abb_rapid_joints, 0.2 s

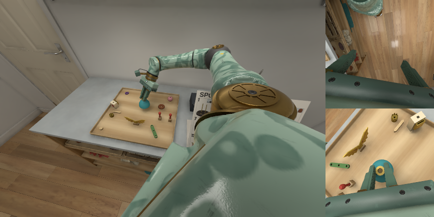R joints 84 73 -95 84 -79 72 -95, 486 -392 108, 14 52 -84, 96 -27 0, 21. L joints 141 62 -111 128 154 -114 100, 349 264 326, 0 0 -100, 0 100 0, 110. Torso joints 337. Base. Head -55 48. Camera 111 -64 552, 38 -55 -74, -82 -57 0
T_ROB_R: MoveAbsJ [84.4,72.6,-94.8,84.3,-78.7,71.6,-95.4], vmax, fine, tool0;
T_ROB_R: g_MoveTo 20.8;
T_ROB_L: MoveAbsJ [140.7,62.4,-111.0,127.5,154.2,-114.0,99.8], vmax, fine, tool0;
T_ROB_L: g_MoveTo 110.0;
Set_torso [337.1];
Set_base [0.0,0.0,0.0];
Set_head [-54.9,48.0];

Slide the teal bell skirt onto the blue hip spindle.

T_ROB_R: MoveAbsJ [84.4,72.6,-94.8,84.3,-78.6,71.8,-95.6], vmax, fine, tool0;
T_ROB_R: g_MoveTo 14.9;
